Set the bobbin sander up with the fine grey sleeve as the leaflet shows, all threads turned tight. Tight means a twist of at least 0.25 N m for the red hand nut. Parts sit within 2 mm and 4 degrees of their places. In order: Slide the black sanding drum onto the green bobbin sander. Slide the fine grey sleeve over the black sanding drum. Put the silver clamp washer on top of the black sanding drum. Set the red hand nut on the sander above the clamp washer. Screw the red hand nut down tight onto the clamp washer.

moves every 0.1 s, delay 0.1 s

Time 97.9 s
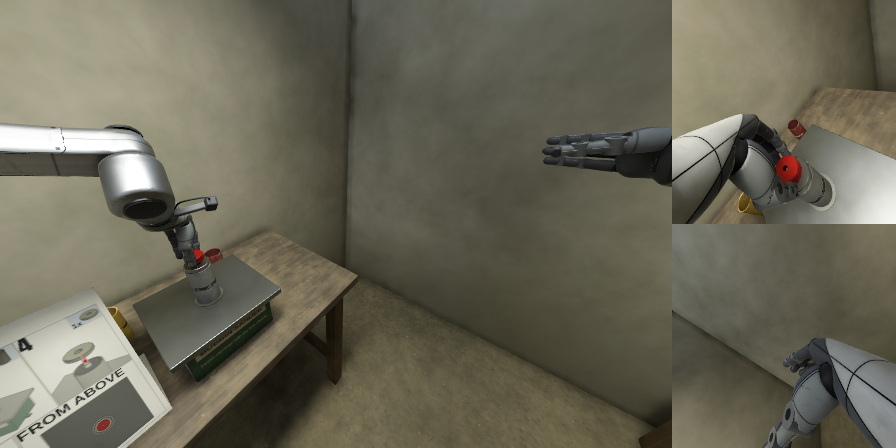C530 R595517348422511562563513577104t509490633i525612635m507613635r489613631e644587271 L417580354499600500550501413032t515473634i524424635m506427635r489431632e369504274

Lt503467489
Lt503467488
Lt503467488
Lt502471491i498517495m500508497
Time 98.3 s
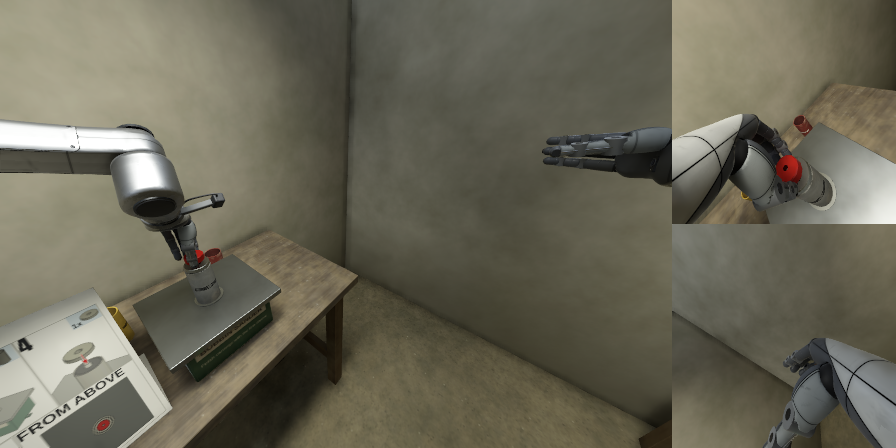C530 R595518348422511562563513577104t509490633i525612635m507613635r489613631e644587271 L417580354498600500559501419032t515473634i525425635m506426635r489431632e371504277

Lt501488497i499507498m500503499
Lt500501500i500499500m500499500
L500500500500499500500r500499500
Lm500499500r500498500
Lt500499500i500499500m500499500r500498500
L500498499t500501500i500497500m500498500r500497500
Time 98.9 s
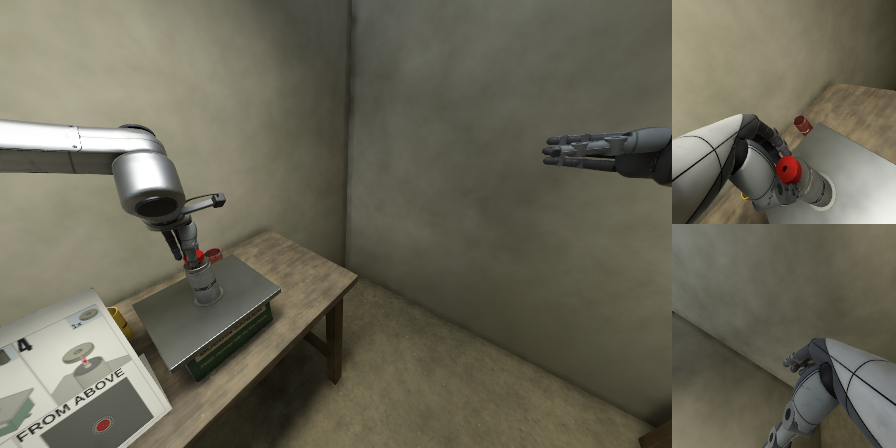C530 R595518348422511562563513577104t509490633i525612635m507613635r489613631e644587271 L417580354498600500560501420036t514476634i525423635m506425635r489430632e371504277

L500489499t499506500i500494500m500494500r500493500
L499478498t499509499i500491500m500492500r500488500
L496467494501501500500t498509500i500490500m500490500r500487500e497491485
L493460488503503500500t499509500i499490500m500490500r500486500e493490476
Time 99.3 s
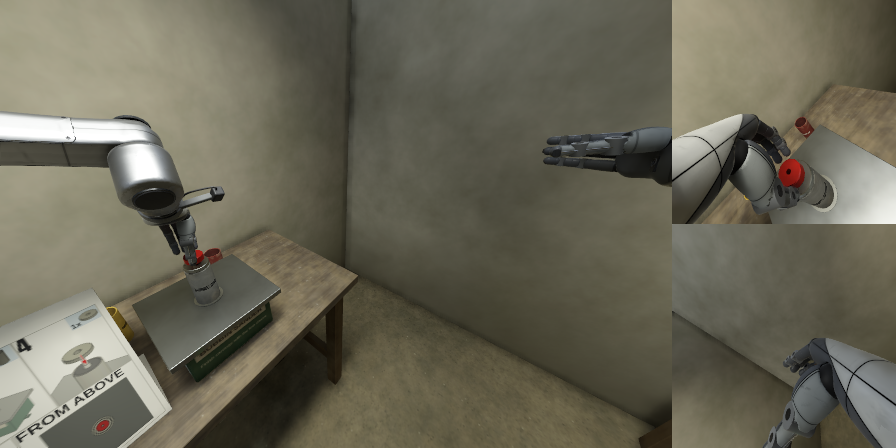C530 R595518348422511562563513577104t509490633i525612635m507613635r489613631e644587270 L417575354498600500560501420048t513481634i525417635m506419635r489422632e371502275

L487461477507505501500m500493500
L482467466512508503500i500498500
L478473461514509503500t500501500
L478476461514509503500i500501500
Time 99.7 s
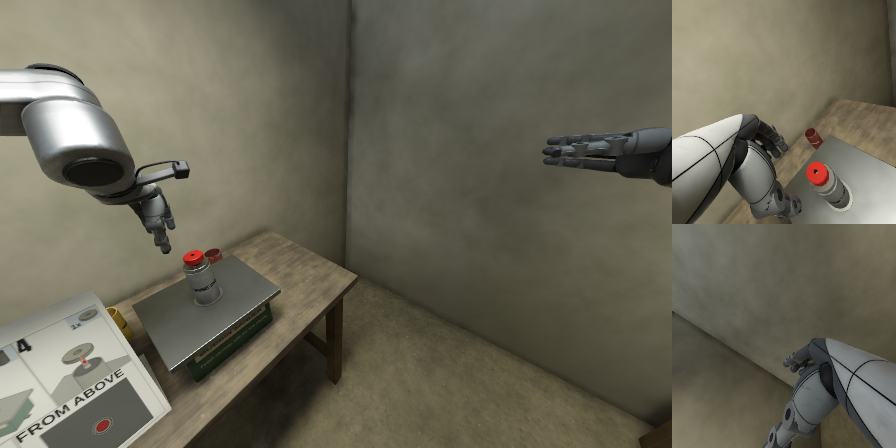C530 R595518348422511562563513577104t509490633i525612635m507613635r489613631e644587270 L412560345496599511553511416066t512490634i525407635m506409635r489408632e363502258

L481481467511507503500
L486486474508505502500
L492492485504503501500
hold
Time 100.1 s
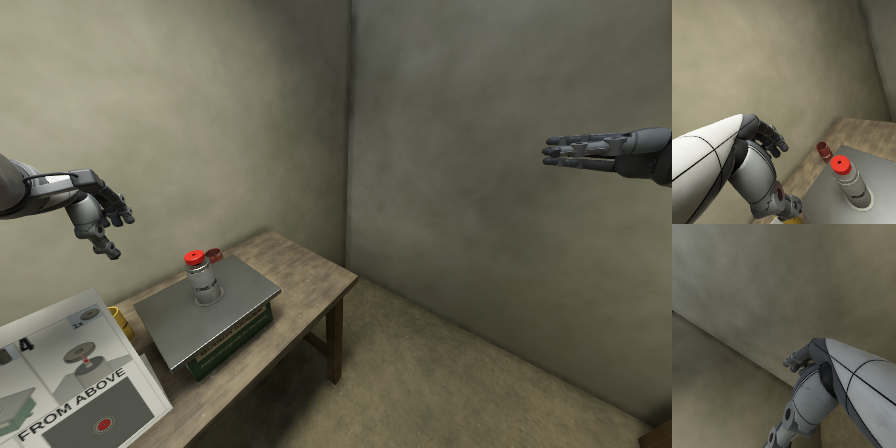C530 R595518348422511562563513577104t509490633i525612635m507613635r489613631e644587271 L404551332495596529543528414066t512490634i525408635m506409635r489408632e354513236

hold
L500500500500500500500
L500499499
L500499498
